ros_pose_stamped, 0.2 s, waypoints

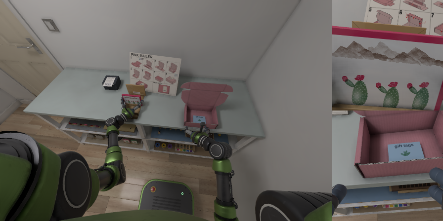R 466 -131 916, 76 0 -65, 0 -100 0, 99, tips 0 -59 145, 12 57 147, -12 57 147. L 679 341 865, 100 0 -2, 0 -100 0, 126, tips 0 77 144, 12 -78 144, -12 -78 144. Base. Head 7 54. Camera 105 9 1586, 58 7 -81, 12 -99 0
right_pose: {position: {x: 0.4665, y: -0.1308, z: 0.9164}, orientation: {x: -0.907, y: -0.002, z: -0.421, w: 0.000}}
right_gripper: {position: 0.0988}
right_thumb: {thumb_x: 0.0000, thumb_y: -0.0587, thumb_z: 0.1454}
right_index: {index_x: 0.0115, index_y: 0.0575, index_z: 0.1466}
right_middle: {middle_x: -0.0115, middle_y: 0.0570, middle_z: 0.1466}
left_pose: {position: {x: 0.6787, y: 0.3406, z: 0.8653}, orientation: {x: -0.713, y: 0.000, z: -0.701, w: 0.001}}
left_gripper: {position: 0.1261}
left_thumb: {thumb_x: 0.0000, thumb_y: 0.0771, thumb_z: 0.1438}
left_index: {index_x: 0.0115, index_y: -0.0780, index_z: 0.1442}
left_middle: {middle_x: -0.0115, middle_y: -0.0780, middle_z: 0.1442}
base: {forward: 0.0000, left: 0.0000, turn_left: 0.000}
head: {pan: 0.121, tilt: 0.948}

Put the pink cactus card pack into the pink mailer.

right_pose: {position: {x: 0.4663, y: -0.1308, z: 0.9165}, orientation: {x: -0.907, y: -0.002, z: -0.422, w: 0.000}}
right_gripper: {position: 0.0992}
right_thumb: {thumb_x: 0.0000, thumb_y: -0.0589, thumb_z: 0.1454}
right_index: {index_x: 0.0115, index_y: 0.0577, index_z: 0.1466}
right_middle: {middle_x: -0.0115, middle_y: 0.0573, middle_z: 0.1465}
left_pose: {position: {x: 0.6779, y: 0.3389, z: 0.8825}, orientation: {x: -0.716, y: -0.001, z: -0.698, w: 0.000}}
left_gripper: {position: 0.1232}
left_thumb: {thumb_x: 0.0000, thumb_y: 0.0640, thumb_z: 0.1484}
left_index: {index_x: 0.0115, index_y: -0.0680, index_z: 0.1480}
left_middle: {middle_x: -0.0115, middle_y: -0.0665, middle_z: 0.1485}
base: {forward: 0.0000, left: -0.0001, turn_left: 0.000}
head: {pan: 0.118, tilt: 0.948}
